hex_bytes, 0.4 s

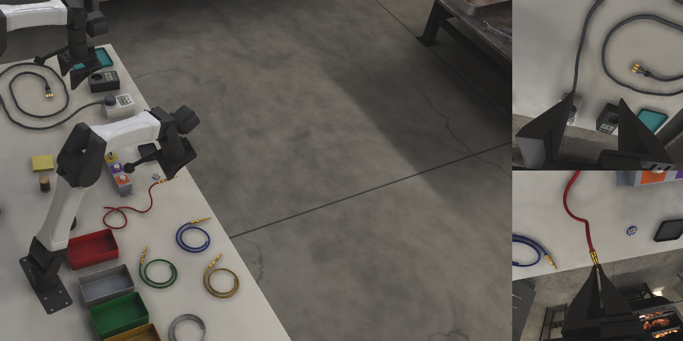R -92 1389 1321, 23 94 26, -55 -9 83, 6. L -446 1358 1682, 1 100 0, -55 1 83, 75. Camera 2286, 8 71 70, 99 -12 0

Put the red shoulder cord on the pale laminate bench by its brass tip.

779787B968157F67E7FFF800800800800800800000
